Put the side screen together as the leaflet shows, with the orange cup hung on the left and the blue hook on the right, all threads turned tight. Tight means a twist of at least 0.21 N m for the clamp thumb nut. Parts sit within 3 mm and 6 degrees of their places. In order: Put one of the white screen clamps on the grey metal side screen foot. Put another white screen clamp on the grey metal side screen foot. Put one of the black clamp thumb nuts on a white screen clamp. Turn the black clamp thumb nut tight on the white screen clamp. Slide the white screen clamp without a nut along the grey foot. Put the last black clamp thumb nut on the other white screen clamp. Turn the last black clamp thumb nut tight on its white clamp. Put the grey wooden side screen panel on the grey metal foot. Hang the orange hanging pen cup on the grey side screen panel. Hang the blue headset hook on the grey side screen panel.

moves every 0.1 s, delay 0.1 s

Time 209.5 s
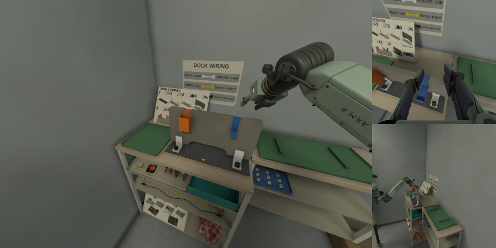C530 R570549369513564576598500482045e588551246 E507530

R500496497500519500500e498497516
R500496497500518500500e496494517
R500497498500515499500e496494514
R500498498500511500500
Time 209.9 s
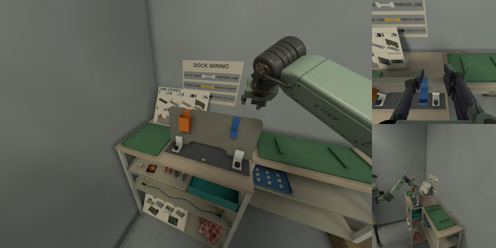C530 R570548367532564570591500458045e587550253 E507530

Re498497506
hold
hold
hold
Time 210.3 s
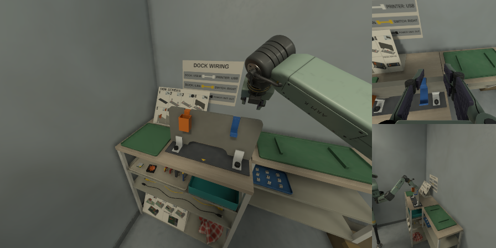C530 R570547367535564568589501454045e587549254 E507530

hold
hold
hold
hold
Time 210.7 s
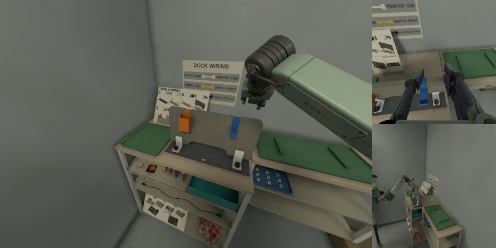C530 R570547367535564568589501454045e587549254 E507530

hold
hold
hold
hold
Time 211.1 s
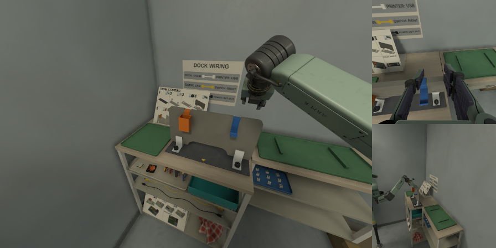C530 R570547367535564568589501454045e587549254 E507530

done
